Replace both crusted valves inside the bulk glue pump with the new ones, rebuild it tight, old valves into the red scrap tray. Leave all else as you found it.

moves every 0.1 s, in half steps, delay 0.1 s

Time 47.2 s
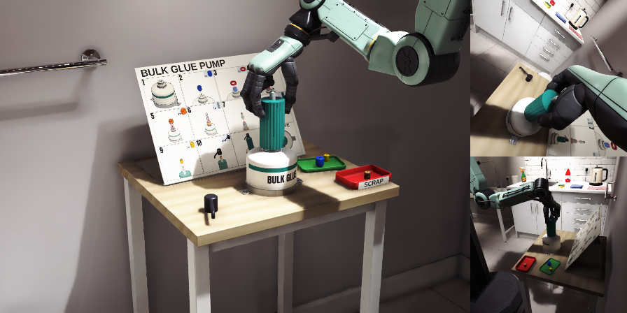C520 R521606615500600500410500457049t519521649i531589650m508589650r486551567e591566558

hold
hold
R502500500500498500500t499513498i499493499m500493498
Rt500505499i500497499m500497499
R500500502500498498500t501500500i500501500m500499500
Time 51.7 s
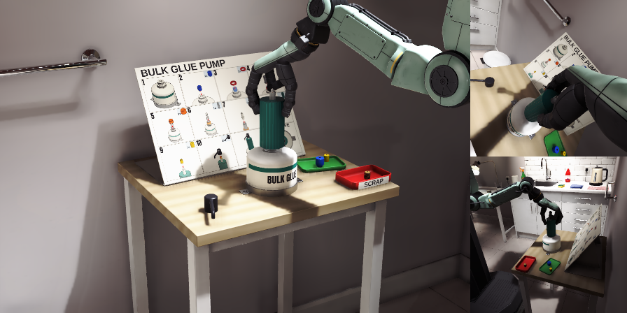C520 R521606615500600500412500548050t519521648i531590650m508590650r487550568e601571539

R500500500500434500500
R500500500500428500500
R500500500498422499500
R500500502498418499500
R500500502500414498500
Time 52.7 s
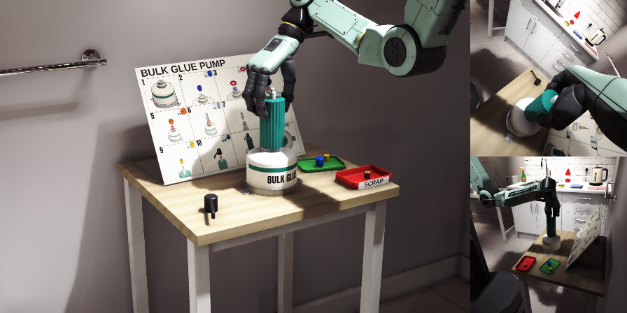C520 R521605615500600499419500441050t520521648i531590650m508590650r487552567e586563565

R500500500502498500500t500506500i500497500m500498500
R500500500500498500500t500499500i499500500m500501500
R500500500500504500500i500501500
R500500500500538500500i500501500
R500500500500572500500t500499500i500501500m500501500
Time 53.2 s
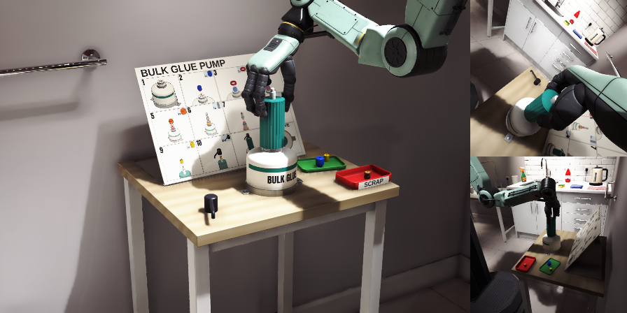C520 R521605616500600500416500445053t520519649i531591650m508591650r487552567e586563565

R501500498500584500500t500498500i500502500m500502500
R501500498500582500500t500495500i500506500m500505500r500499502
R500500500502578500500t500497500i500505500r500498506
R500500500502572500500t500499500m500503500r500499506
R500500500502568501500r500499506
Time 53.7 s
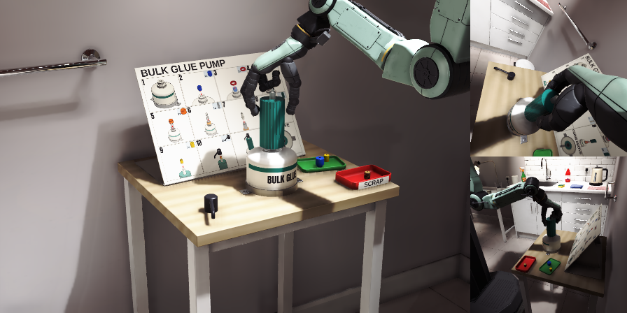C520 R521605615501600499402501518062t519515649i531597650m508596650r487550571e596569548

R500500498502564501500r500499506
R500500498500562500500r500498505
R500500500500562500500r500499504
R500500500502560500500
R498500499502560500500
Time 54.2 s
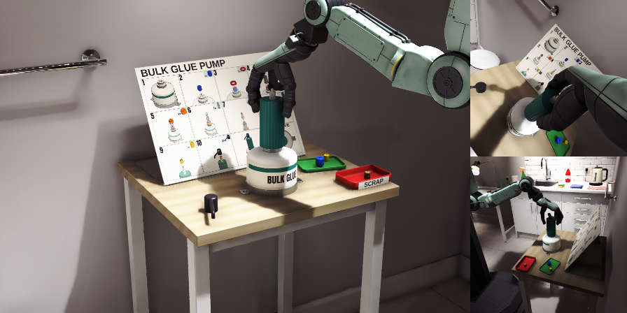C520 R521605615500600499430501572062t519515649i531597650m508596650r487549579e601571537

R498500499502560500500
R500500500500560500500
R500500500500562500500
R498500500500566500500
R498500500500568498500
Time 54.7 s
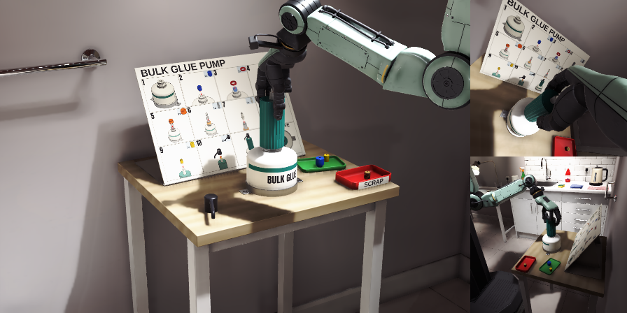C520 R521605615499600500483500598062t519515649i531597650m508596650r487549580e599571537

R500500500500572498500t500502500i500498500m500499500
R500500500500578498500t500505500i500495500m500495500
R498500500500582498500t500505500
R498500499498566499500t500504500i500494500m500495500
R500500500498530499500t500499500i500494500m500495500
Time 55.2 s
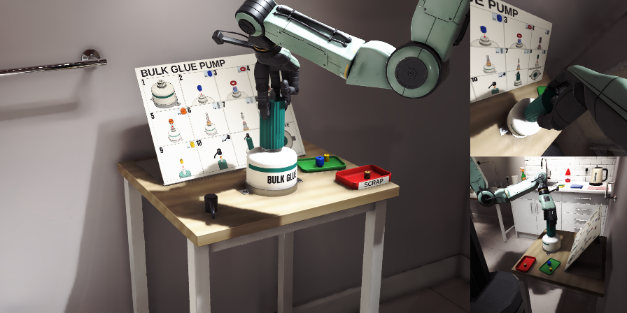C520 R521605615499600501552500585054t519519649i531592650m508592650r487549580e583568544

Ri500498500m501500500
R501500498498496500500t501506499i500498499m500498499r500500499
R500500498500476500500t501513499i499496499m500496499r500500496
R500502500500442500500t501516498i499492498m500493498
R500500500500422500500m500493498r500500496
